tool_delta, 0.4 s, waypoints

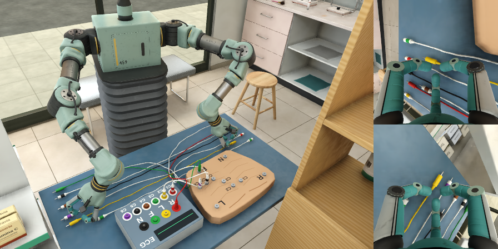R -350 896 617, -51 84 -18, -68 -27 68, 20, tips 0 -18 133, 15 9 132, -16 9 132. L 239 897 1050, 52 84 13, -20 27 -94, 20, tips 0 18 133, 15 -9 132, -16 -9 132. Base. Camera 929, 2 61 79, 100 -4 0

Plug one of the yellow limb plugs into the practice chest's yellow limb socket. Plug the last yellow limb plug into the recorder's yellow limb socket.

R501500521502501496495t500502499i499499499m502499499 L503500519502500498495t500498499i498501500m502501500 B500500500
